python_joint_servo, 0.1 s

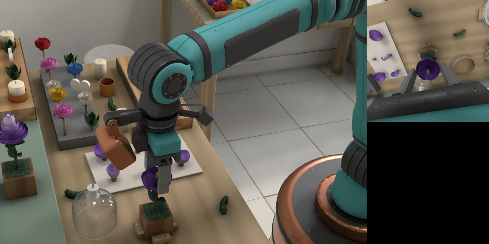R joints -30 14 84 0 82 14, 708 367 144, 0 0 -100, -27 96 0, 60. Camera 765 1137 835, -11 -80 -59, -99 10 5
arm.servo_j([-0.516, 0.250, 1.464, -0.001, 1.423, 0.243])
arm.gripper.move(0.060)

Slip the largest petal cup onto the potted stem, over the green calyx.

arm.servo_j([-0.517, 0.250, 1.462, -0.001, 1.425, 0.244])
arm.gripper.move(0.074)
